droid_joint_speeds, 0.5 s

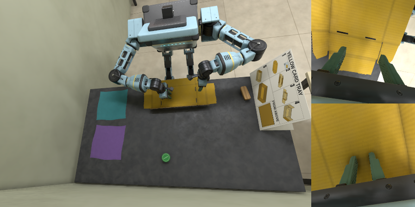R joints 105 35 -81 114 -99 76 -12, 448 -55 817, 1 33 -94, 100 -1 0, 25. L joints 125 49 -86 124 -82 86 -14, 422 164 915, 0 -14 -99, -100 -1 0, 70. Torso joints 344. Base. Camera 980 111 2036, -35 -21 -91, -3 98 -21

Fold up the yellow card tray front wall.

[0.02, -0.05, 0.03, -0.22, 0.06, 0.01, -0.17, 0.78, 0.00, 0.00, 0.00, 0.00, 0.00, 0.00, 0.00, 0.37, 0.000, -0.060, 0.002, 0.011]
